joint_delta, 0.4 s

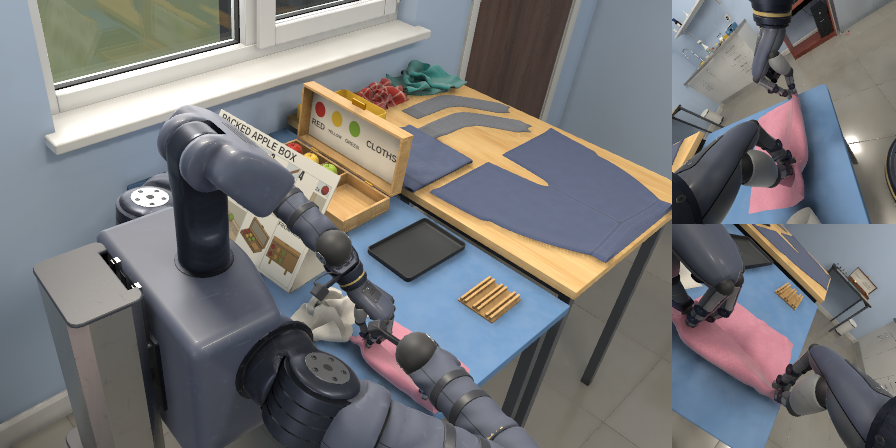R joints 65 53 -91 131 -151 74 -102, 437 -147 50, -1 0 -100, 99 15 -1, 0, tips 13 37 124, 24 48 125, 7 50 125, -10 43 56, -22 42 51. L joints 82 37 -106 118 56 -41 30, 428 17 53, 0 0 -100, -44 90 0, 0, tips 13 -40 125, 23 -48 125, 6 -51 125, -10 -43 56, -22 -42 51. Torso joints 638. Base. Camera -279 -627 1061, 54 59 -60, 77 -63 7

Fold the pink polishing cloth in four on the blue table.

R521481514463536492476500t506536481i495483492m497483490r500499501l501499501 L527498499460580520428500t507462480i495516492m498518489r500500500l500500500 B500500500
